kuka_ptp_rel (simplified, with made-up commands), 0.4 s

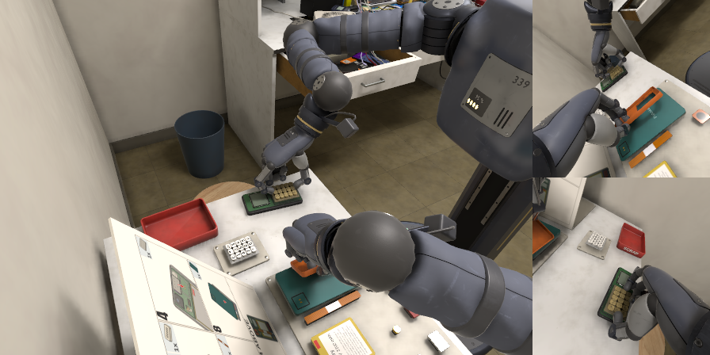R joints 75 38 -81 118 44 -82 87, 520 -70 818, 1 18 -98, 100 -6 0, 25, tips 16 19 106, 16 75 107, 6 44 69, -10 40 61, -21 40 55. L joints 76 40 -65 84 106 -81 -52, 551 138 866, 0 0 -100, 7 100 0, 0, tips 17 -41 123, 24 -55 125, 6 -54 125, -10 -43 56, -22 -42 51. Torso joints 548. Base. Camera 732 374 1328, -26 -67 -69, -93 35 1

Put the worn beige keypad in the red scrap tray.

R: PTP_REL {A1 2.57, A2 -0.89, A3 2.38, A4 -3.09, A5 4.12, A6 -0.11, A7 -4.01}
R: GRIP(10.5)
R: SET_middle({middle_x 0.0, middle_y 0.1, middle_z -4.2})
R: SET_ring({ring_x 0.1, ring_y 0.4, ring_z -2.4})
R: SET_little({little_x -0.6, little_y 0.2, little_z -2.2})
L: PTP_REL {A1 -0.01, A2 -0.06, A3 -0.01, A4 -0.16, A5 0.01, A6 -0.02, A7 -0.09}
L: GRIP(0.4)
L: SET_thumb({thumb_x -1.3, thumb_y 1.2, thumb_z 0.2})
L: SET_index({index_x -0.9, index_y 0.9, index_z -0.2})
